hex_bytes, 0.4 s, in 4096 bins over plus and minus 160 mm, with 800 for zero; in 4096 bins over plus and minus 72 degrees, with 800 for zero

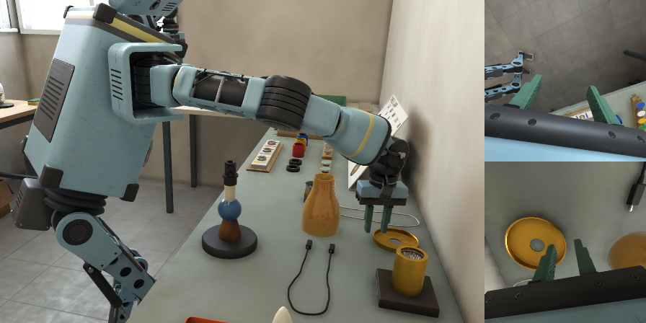R 350 487 899, 0 100 1, -100 0 1, 30. L -296 168 1732, 1 100 0, 77 -1 64, 74. Base. Camera 529, 1 33 94, 100 -2 0

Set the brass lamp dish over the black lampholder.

80E7F1921800800800B9D800800800800800800533800800800
